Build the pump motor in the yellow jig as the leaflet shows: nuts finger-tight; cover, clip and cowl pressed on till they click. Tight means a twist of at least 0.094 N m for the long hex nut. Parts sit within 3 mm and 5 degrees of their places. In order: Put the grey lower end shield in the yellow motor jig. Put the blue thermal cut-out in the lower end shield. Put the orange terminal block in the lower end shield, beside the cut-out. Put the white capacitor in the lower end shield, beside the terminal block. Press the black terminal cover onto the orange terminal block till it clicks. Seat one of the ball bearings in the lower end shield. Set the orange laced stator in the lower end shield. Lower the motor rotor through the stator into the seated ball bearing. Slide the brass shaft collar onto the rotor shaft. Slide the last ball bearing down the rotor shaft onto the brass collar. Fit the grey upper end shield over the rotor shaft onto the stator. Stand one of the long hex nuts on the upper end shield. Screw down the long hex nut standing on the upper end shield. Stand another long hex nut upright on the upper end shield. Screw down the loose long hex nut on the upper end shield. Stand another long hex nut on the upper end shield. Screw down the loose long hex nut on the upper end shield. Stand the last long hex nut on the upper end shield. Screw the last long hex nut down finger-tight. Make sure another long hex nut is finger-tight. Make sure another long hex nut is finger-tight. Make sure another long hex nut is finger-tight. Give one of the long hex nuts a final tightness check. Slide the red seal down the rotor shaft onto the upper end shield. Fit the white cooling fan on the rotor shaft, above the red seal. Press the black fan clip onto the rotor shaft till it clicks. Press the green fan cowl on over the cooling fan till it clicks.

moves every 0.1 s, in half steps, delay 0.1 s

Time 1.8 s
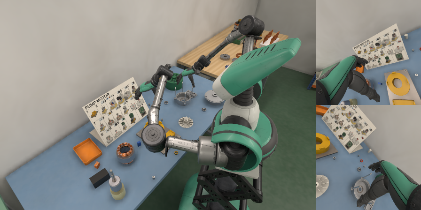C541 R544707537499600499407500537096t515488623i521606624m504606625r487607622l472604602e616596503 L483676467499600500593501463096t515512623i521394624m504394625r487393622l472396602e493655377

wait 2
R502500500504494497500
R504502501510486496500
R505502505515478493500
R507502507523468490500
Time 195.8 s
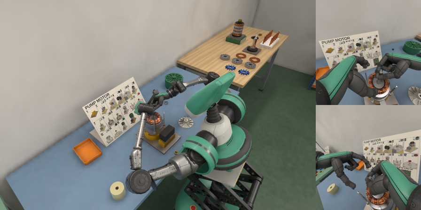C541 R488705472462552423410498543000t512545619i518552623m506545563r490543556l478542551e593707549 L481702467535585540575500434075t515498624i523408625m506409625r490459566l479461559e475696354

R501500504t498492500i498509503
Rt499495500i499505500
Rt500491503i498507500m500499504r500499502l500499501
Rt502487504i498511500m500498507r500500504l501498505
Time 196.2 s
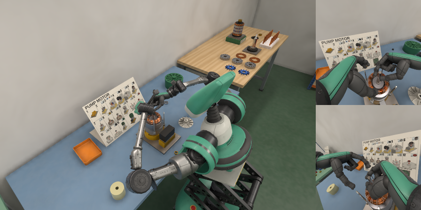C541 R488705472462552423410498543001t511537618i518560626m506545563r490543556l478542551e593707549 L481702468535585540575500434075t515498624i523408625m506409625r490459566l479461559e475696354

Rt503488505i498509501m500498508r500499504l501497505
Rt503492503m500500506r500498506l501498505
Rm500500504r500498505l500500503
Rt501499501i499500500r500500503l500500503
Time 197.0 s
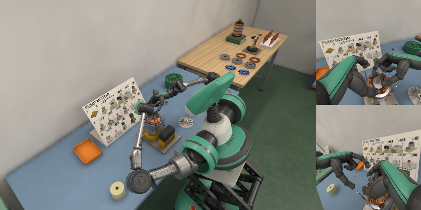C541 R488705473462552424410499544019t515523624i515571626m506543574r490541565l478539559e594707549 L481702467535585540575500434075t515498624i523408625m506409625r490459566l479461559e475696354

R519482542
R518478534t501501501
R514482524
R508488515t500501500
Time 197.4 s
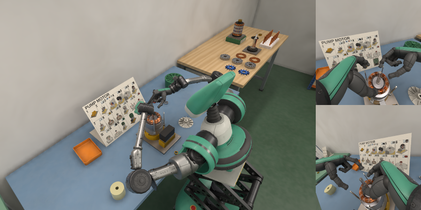C541 R492703481462553424411500545019t515523624i515571626m506543574r490541566l479539559e601706550 L481702467535585540575500434075t515498624i523408625m506409625r490459566l479461559e475696354

R503494506
hold
hold
hold
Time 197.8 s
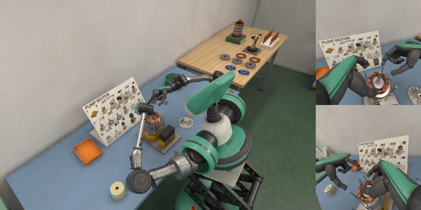C541 R493701483462553424411500545018t515524624i515571626m506543574r490541566l479539559e603706550 L481702467535585540575500434075t515498624i523408625m506409625r490459566l479461559e475696354

hold
R500500500
R498502500
hold
R500500500
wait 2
R502484500 L497498492496500503500
R500464500 L489496482493502507500
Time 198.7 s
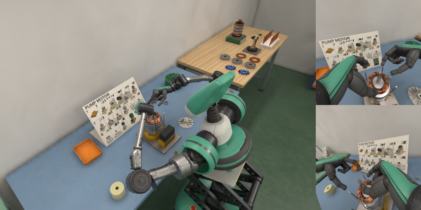C541 R493702483462553424411500545018t515524624i515571626m506543574r490541566l479539559e603706550 L481702467535585540575500434075t515498624i523408625m506409625r490459566l479461559e475696354

R500454498 L478492467488502512500
R500456498 L472492454481504517500
R500468500 L467490445477504520500
L464490439475506522500
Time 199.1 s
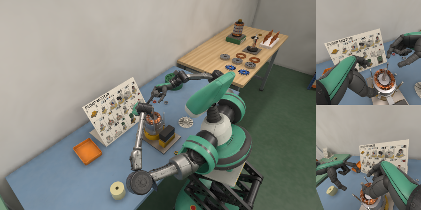C541 R493694483462553424411500545018t515524624i515571626m506543574r490541566l479539559e601704550 L477701461528590532574500433075t515498624i523408625m506409625r490459566l479461559e476696352

L461490437474506525500
L461490437474506525500
L464490441476504524500
L467492447477504522500
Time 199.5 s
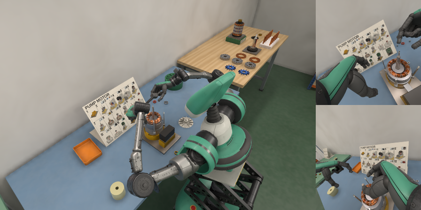C541 R493692483462553424411500545018t515524624i515571626m506543574r490541566l479539559e600703550 L469699448514598515571500430075t515498624i523408625m506409625r490459566l479461559e477695349

L473492460482504517500
L481494473486504512500
L491496483
L497498492496500503500
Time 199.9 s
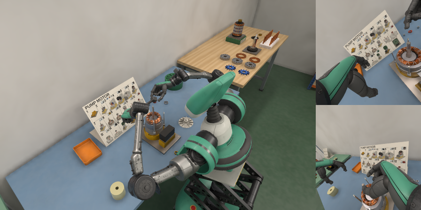C541 R493692483462553424411500545018t515524624i515571626m506543574r490541566l479539559e600703550 L463698438501600502569500428075t515498624i523408625m506409625r490459566l479461559e479695348

hold
hold
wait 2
L502500500
L502500498
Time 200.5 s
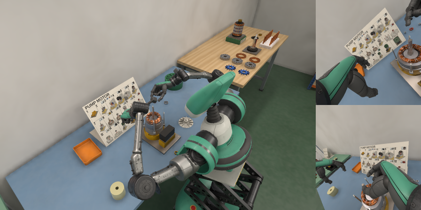C541 R493692483462553424411500545018t515524624i515571626m506543574r490541566l479539559e600703550 L462698437500600500569500428075t515498624i523408625m506409625r490459566l479461559e479695348

hold
L500500498
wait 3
Rt500495502i500507501m499500507
Rt500483502i502519501m499504524
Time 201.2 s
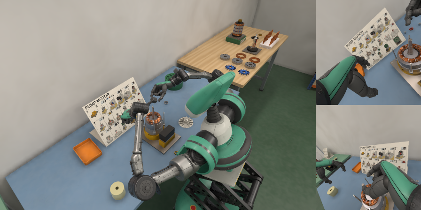C541 R493692483462553424411500545018t515524624i515571626m506543574r490541566l479539559e600703550 L462698437500600500569500428075t515498624i523408625m506409625r490459566l479461559e479695347

Rt500471500i505528499m498528544
Rt500470497i504525497m498552542
Ri507518497m499553525
Ri505508498m503538507
